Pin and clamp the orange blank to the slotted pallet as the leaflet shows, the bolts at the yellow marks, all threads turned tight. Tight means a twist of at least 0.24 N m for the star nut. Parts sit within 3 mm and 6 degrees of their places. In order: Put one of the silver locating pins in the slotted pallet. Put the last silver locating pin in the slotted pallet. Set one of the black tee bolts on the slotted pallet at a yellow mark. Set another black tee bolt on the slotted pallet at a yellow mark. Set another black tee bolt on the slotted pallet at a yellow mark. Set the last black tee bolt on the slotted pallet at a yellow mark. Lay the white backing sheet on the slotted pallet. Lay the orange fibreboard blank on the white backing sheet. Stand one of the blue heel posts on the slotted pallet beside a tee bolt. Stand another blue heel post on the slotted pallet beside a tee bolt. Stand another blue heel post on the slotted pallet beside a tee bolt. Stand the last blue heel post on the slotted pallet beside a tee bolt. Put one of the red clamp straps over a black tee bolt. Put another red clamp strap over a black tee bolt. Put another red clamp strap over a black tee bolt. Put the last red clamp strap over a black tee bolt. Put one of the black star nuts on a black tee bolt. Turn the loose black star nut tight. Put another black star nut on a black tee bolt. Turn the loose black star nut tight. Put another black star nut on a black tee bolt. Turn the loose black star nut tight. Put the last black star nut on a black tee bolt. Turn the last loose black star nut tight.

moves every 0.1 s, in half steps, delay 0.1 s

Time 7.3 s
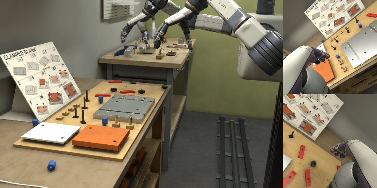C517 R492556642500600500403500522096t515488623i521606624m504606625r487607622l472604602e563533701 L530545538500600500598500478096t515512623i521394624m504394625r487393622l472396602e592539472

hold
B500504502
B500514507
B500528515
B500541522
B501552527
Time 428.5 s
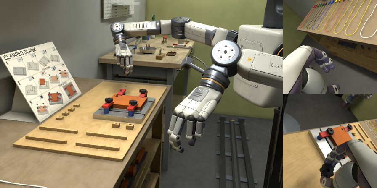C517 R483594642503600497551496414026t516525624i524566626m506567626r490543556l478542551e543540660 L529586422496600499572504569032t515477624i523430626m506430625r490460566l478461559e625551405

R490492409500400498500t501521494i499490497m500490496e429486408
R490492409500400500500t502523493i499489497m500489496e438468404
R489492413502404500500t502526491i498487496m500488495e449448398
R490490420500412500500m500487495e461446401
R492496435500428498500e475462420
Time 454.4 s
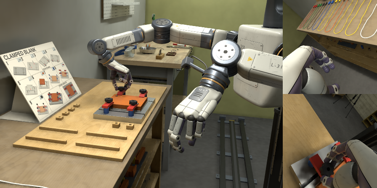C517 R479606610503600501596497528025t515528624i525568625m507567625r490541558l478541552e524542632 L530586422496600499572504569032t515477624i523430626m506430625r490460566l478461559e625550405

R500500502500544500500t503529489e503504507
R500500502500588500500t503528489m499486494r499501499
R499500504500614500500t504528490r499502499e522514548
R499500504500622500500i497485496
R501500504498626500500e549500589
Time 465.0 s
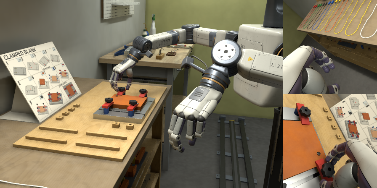C517 R480606611498600498420497441039t514519624i524574625m507574625r490541565l479539560e564549676 L530586422496600499572504569032t515477624i523430626m506430625r490460566l478461559e625550405

R498498502500422500500r500499501
R498500502500422500500
R498500500500410500500
R498500500500400500500
R498500498500390500500e419504441
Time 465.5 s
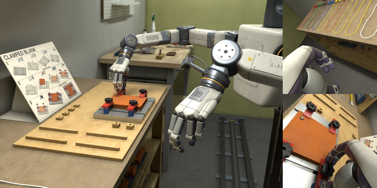C517 R479606611499600497482497402039t514519624i524574625m507574625r490540566l479539560e554551670 L530586422496600499572504569032t515477624i523430626m506430625r490460566l478461559e625550405

R498502498500384500500
R497500497500378500500
R498500498500374498500e409502395
R498500498502374498500
R498500498504376501500
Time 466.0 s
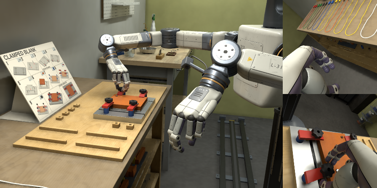C517 R479606611502600497576496436039t514519624i524574625m507574625r490540566l479539560e532552648 L529586422496600499572504569032t515477624i523430626m506430625r490460566l478461559e625551405

R498500498504384501500e452470413 Le502500500
R500498500504392499500e463444426
R500496502504404499500e479442446
R500498500504424499500
R500500502502452500500t501507500i500493500m500494500e495480485
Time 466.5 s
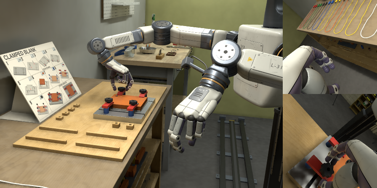C517 R479606610504600500598496522039t514519624i524573625m507573625r490540566l479539560e524543633 L530586422496600499572504569032t515477624i523430626m506430625r490460566l478461559e625551405

R500502502502476500500t501505500i500498500m500498500
Rt502519496i499491498m499492498r500500498l500500498
R500500500t500504500i500495500m500496500r500501500l501500500
Rt500498500i501500500m500499500
Rt501513496i499492498m500494498r500500499l501500500
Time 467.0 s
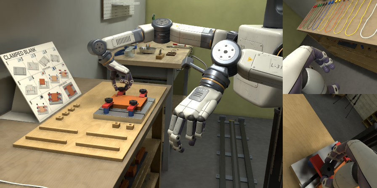C517 R479606610503600501596496528029t515525624i524569626m506569625r490541566l479539559e524542632 L530586422496600499572504569032t515477624i523430626m506430625r490460566l478461559e625551405

Rt503531489i498486496m499488495r500500497l500500497
Rt505541481i497480493m499482492
Rt505539482r500500497l501500497
Rt506539482i497478492m500481492r500500497l501501498
Rl501501498
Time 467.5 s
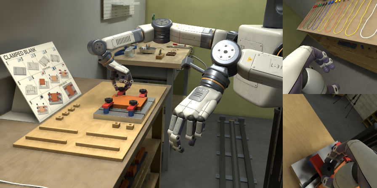C517 R479606610503600501596496528025t515528623i524569625m506568624r490540562l479539556e524542632 L530586422496600499572504569032t515477624i523430626m506430625r490460566l478461559e625551405

Rr500500497l500500498
Rl500500498
Rt505537483i497479493m498482493r500501497l500500498
R500500500500530500500
R500500500500576500500t505536484i498480493m499483493r500501498l500501498
R500500502498612500500e515516540
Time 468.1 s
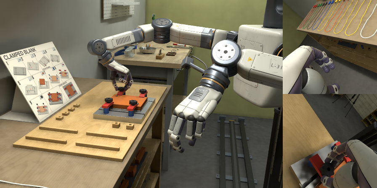C517 R479606610503600501599497515025t515528624i523569625m505567624r490541558l479540553e525544633 L530586422496600499572504569032t515477624i523430626m506430625r490460566l478461559e625551405

R499500504498622500500r499501498
R499500504500624502500t505535485i497480494l500501499e543500583
R502500502500626502500i497481494m499484493
R502500502498626502500t505534486m499484494r500501499e574494607
R502500502498624502500
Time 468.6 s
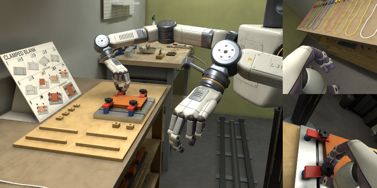C517 R479606611502600499561498421025t515528624i524568625m506567624r490542556l478541551e537544654 L530586422496600499572504569032t515477624i523430626m506430625r490460566l478461559e625551405

R502500502498622502500
R503500503498622502500e599496588
R504500501498610502500t505533487m500485494
R504500499498594502500
R502500498500582502500
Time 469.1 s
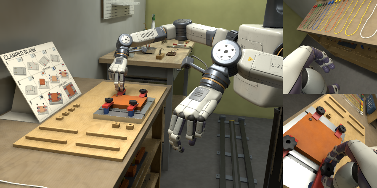C517 R479606611500600497464497407025t515528624i524568625m506567625r490543555l478542551e557543672 L530586422496600499572504569032t515477624i523430626m506430625r490460566l478461559e625550405

R502500500500576502500t505532487i497482494
R502500498500572502500
R502500498500572500500
R503500497500570500500t505533487e507514506
R502500498500576500500e496520499
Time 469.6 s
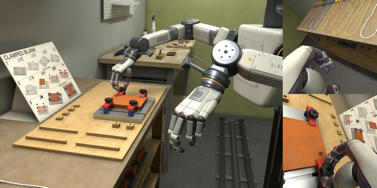C517 R479606611498600498415497447025t515528624i524568625m506567625r490543555l478542551e564544676 L530586422496600499572504569032t515477624i523430626m506430625r490460566l478461559e625550405

R500500500500582500500e483526494
R500500498500582500500e469524485
R500500498500570502500
R500500498502550502500t504527490i498485496m500488495
R498500500502528500500t501511498i499494499m500495499
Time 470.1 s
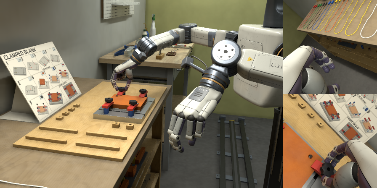C517 R480606611496600500400496508025t515528624i524568625m506567625r490543555l478542551e558548673 L530586422496600499572504569032t515477624i523430626m506430625r490460566l478461559e625551405

R498500500t500499500i500501500m500501500
Rt500497500i500503500m500503500
Rt500496500i500505500m500505500
Rt500493500i500507500m500507500r500499502l500499501
Ri500504500m500505500r500498506l500498505
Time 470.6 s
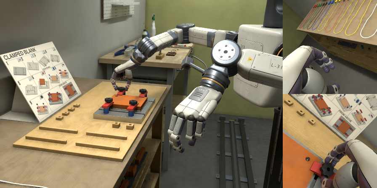C517 R479606611496600501401496516033t515524624i524572625m506571625r490543556l478542551e557548672 L530586422496600499572504569032t515477624i523430626m506430625r490460566l478461559e625551405

Rt500497500i500501500m500501500r500499505l500499504
R500500500500496500500i500498500r500499507l501499506
R500500500500466498500
R500502500500432498500r500499505l501499504
R502500502498412500500r500500502l500500502
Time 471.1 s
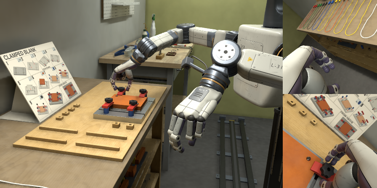C517 R479606610497600501400497501040t515519624i524574625m506574625r490540564l479539558e560549674 L529586422496600499572504569032t515477624i523430626m506430625r490460566l478461559e625551405

R502500502498414502500
R500498502498420502500
R498500502500424502500
R496498501500424502500
R498498502500422500500
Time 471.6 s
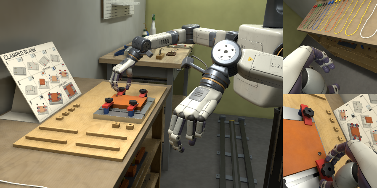C517 R480606611497600498424497436039t515519624i524574625m506574625r490540566l478539559e564550676 L530586422496600499572504569032t515477624i523430626m506430625r490460566l478461559e625551405

R498498500498422500500
R498502500498412500500
R498502500500400500500r500500501
R496500499500390500500e416506438
R497500497500382500500
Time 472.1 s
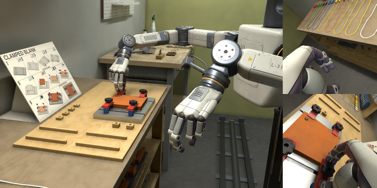C517 R479606611500600497490497401039t515519624i524574625m506574625r490540566l478539559e550552667 L530586422496600499572504569032t515477624i523430626m506430625r490460566l478461559e625551405

R498500498500376500500
R498500498502374500500e412502398
R498500498502374498500
R498498498504374499500e431484396
R500500498504382499500e452468413 Le500502500
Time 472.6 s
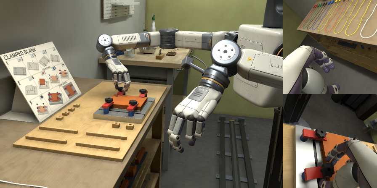C517 R479606610502600497583496444039t515519624i524574625m506574625r490540566l478539559e529552643 L529586422496600499572504569032t515477624i523430626m506430625r490460566l478461559e625551405

R500498500504392501500e465448430
R500498500504402501500e479446448
R500498500502424500500
R500500500502448498500t500505500i500495500m500496500e496482483
R500502502502472498500t500512500i500488500m500489500
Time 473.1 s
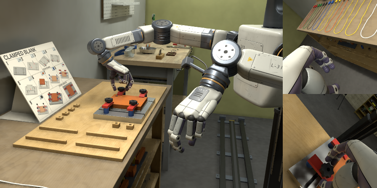C517 R479606610504600500596497526038t515520624i524573625m506573625r490540566l478539559e524543632 L530586422496600499572504569032t515477624i523430626m506430625r490460566l478461559e625551405

Ri500488500m500488500
Rt500502500i500498500m500499500
Rt502517495i498493497m500495497r500500498l501500499
Rt504534486i497486494m499488493r500500497l501500497
Rt505541481i497480492m499482491
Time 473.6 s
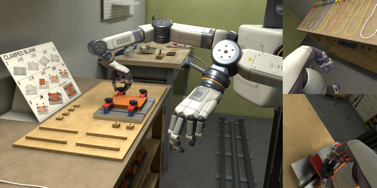C517 R479606610504600501595496531027t515526624i524568626m506568625r490540566l479539559e524542632 L530586422496600499572504569032t515477624i523430626m506430625r490460566l478461559e625551405

Rr500500497
Rt505537484i497477492m499481492r500500497l501500498
Rt504530489i498481494m500484494l501500498
Rt504528490i498482495m500486495r500500497l500500498
Rl500500498
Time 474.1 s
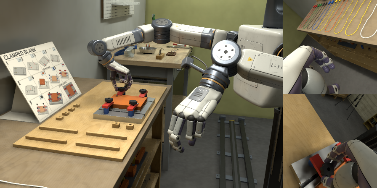C517 R479606610504600501595496531025t515527624i524568625m506567625r490540560l479540554e524542632 L530586422496600499572504569032t515477624i523430626m506430625r490460566l478461559e625551405

R500498502500520500500t504529489i497483495r500500497l500500498
R500500502500566502500e505508515
R500500502500606502500r500501498l500501498
R499500504498622500500t505533487i497481494m499484494r500501498
R499500504498624500500t506537484i497479492m499482492e538508576
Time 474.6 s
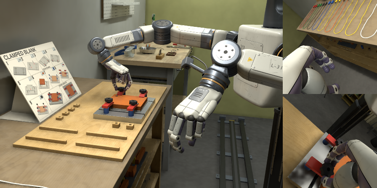C517 R479606610503600499595497470025t514527624i524568626m506567625r490541558l479540552e527545638 L529586422496600499572504569032t515477624i523430626m506430625r490460566l478461559e625551405

R502500502498624500500t506540481i497477491m499480491r499501499l500501499
R502500502500624500500e573496605
R502498502500624502500r499502499
R503498503498626502500m501482492l500501500e597490604
R503498503498626502500
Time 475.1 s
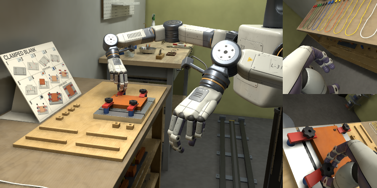C517 R479606611501600498519498402024t513528624i525567625m505566625r490542556l478542551e544544662 L530586422496600499572504569032t515477624i523430626m506430625r490460566l478461559e625551405

R504498501498604502500
R502498498498558502500
Rt511539482i496477492m499480491
hold
Rt514539482
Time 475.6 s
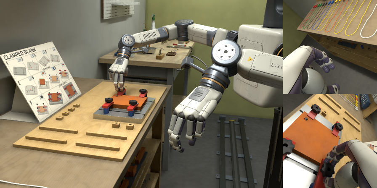C517 R479606611500600497472497404023t510528623i526566625m506567625r489543556l478542551e555544671 L529586422496600499572504569032t515477624i523430626m506430625r490460566l478461559e625551405

hold
hold
hold
R502498500500526500500t513540481i494477491
R504498501500550500500
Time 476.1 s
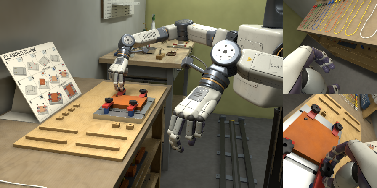C517 R479606611499600497467497406024t512528624i527566625m506566625r489543556l478542551e556544671 L529586422496600499572504569032t515477624i523430626m506430625r490460566l478461559e625551405

R504498499500564500500e538492523
R504498499500562502500
R502498498500540502500
hold
hold
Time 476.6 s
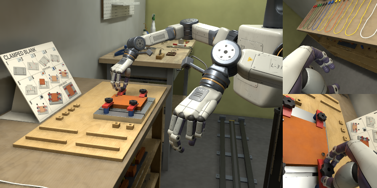C517 R479606611498600497434497425024t514527624i526566625m506567625r489543556l478542551e562543675 L530586422496600499572504569032t515477624i523430626m506430625r490460566l478461559e625551405

hold
Rt512540480
hold
hold
R502500500500530500500
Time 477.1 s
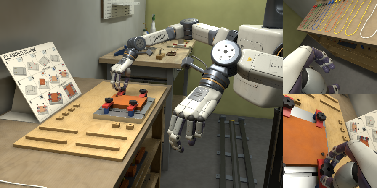C517 R479606611497600498434497425024t517528624i526566625m506567625r489543556l478542551e562543675 L529586422496600499572504569032t515477624i523430626m506430625r490460566l478461559e625551405

R502500498500556498500e514508509
R502500498500568500500t508540481i495476490
R500498500500548500500e505516505
R500498500500522502500
hold
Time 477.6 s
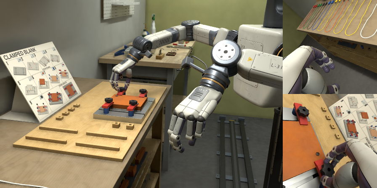C517 R479606611497600499411497455024t515528624i526566625m506567625r489543556l478542551e564545676 L529586422496600499572504569032t515477624i523430626m506430625r490460566l478461559e625551405

hold
R500498502500526500500
R500498500500548500500
R500498500500540500500
hold
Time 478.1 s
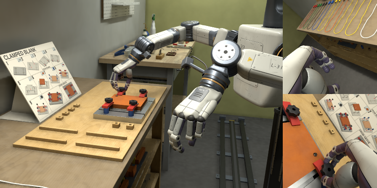C517 R479606610497600499403497475023t513528624i526565625m506568625r489543556l478542551e563545675 L530586422496600499572504569032t515477624i523430626m506430625r490460566l478461559e625551405

hold
Rt513540481
hold
hold
hold
hold
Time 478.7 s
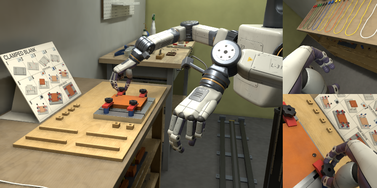C517 R479606610497600499403497476023t514528624i526565625m506567625r489543556l478542551e562545675 L530586422496600499572504569032t515477624i523430626m506430625r490460566l478461559e625551405

Rt508524492i496487496m500488496
Rt501502500i500499500m500499500
Rt500498500i500502500m500502500
Rt500497500i500504500m500504500
R500500502t501492499i500508499m500508499r500499502l500499501
Rt502492500i499508500l501498503
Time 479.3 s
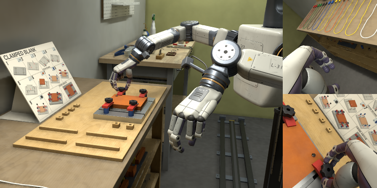C517 R479606611497600499403497477033t513523624i526570625m506572625r490543556l478542551e562545675 L530586422496600499572504569032t515477624i523430626m506430625r490460566l478461559e625551405

Rt502495500i498505500m500502500r500498506l501498506
Rt501499500i498501500r500499504l500499503
R502502500500488500500t500501500
R502502500500460500500i499499500r500500502l500500502
R502500500500436500500t500501500
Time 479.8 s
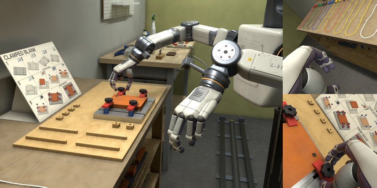C517 R479606611497600499406497466040t515519624i524574625m506574625r490541562l478540556e563546676 L530586422496600499572504569032t515477624i523430626m506430625r490460566l478461559e625551405

R500500500500426500500r500500502
R498500502500428500500r500500502l501500502
R498500502500428500500r500500502
R498498500500424500500r500500502
R498500500498412500500l500499501e456518476
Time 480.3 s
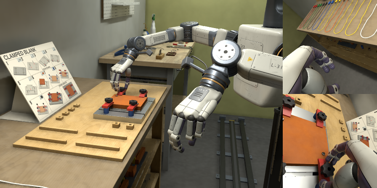C517 R479606611498600498444498417040t515519624i524574625m506574625r490541565l479540559e561547674 L530586422496600499572504569032t515477624i523430626m506430625r490460566l478461559e625551405

R498500500498408500500
R498500498498428500500
R498498498500454502500t500506500i500494500m500493500
R500500500500478500500t500511500i500489500m500488500
R502500500500492500500t500511500i500489500m500488500
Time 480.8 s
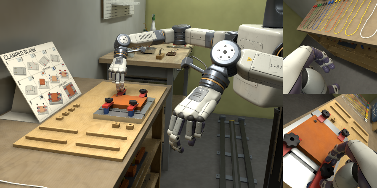C517 R479606611500600496494496400030t515524624i524569625m507569626r490541566l478539560e551550668 L529586422496600499572504569032t515477624i523430626m506430625r490460566l478461559e625551405

Rt500504500i500499500m500499499
Rt502515496i499495498m499493496r500500499l501500499
Rt503531488i498488495m499486492r500500497l501500497
Rt505539482i497481493m499479490
Rr500500497
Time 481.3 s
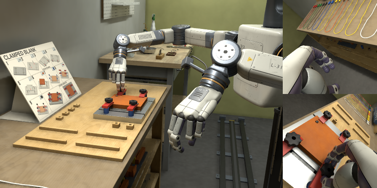C517 R479606611500600496495496400025t516528624i524567625m506568625r490541563l479539557e551550668 L529586422496600499572504569032t515477624i523430626m506430625r490460566l478461559e625551405

Rt504538482i497478492m499478490r500500497l501501497
hold
Ri498478493m500478491r500500497
Rt504538482r500501497l500500498
hold
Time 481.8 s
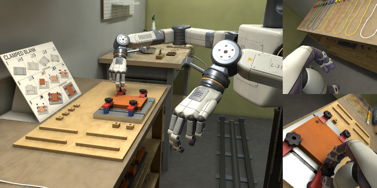C517 R479606611500600496495496400024t516528624i525567625m505566625r490541559l479540554e551550668 L529586422496600499572504569032t515477624i523430626m506430625r490460566l478461559e625551405

R502500500500526500500r500501497l500500498
R502500500500568500500
R502500500500572500500e550490532
Rt508539482i495481493r500501499l500501499
R498500502500512500500
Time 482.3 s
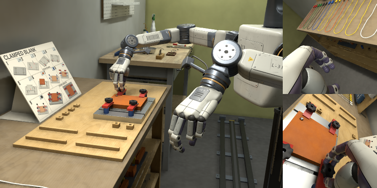C517 R480606611499600497459496409022t507528623i526564625m506568626r490542557l479540552e558548673 L530586422496600499572504569032t515477624i523430626m506430625r490460566l478461559e625551405

Rt514538482m499477489
hold
Rt516537483m499478490r500501499l500501500
hold
R496500501500506500500
R496500501500522500500
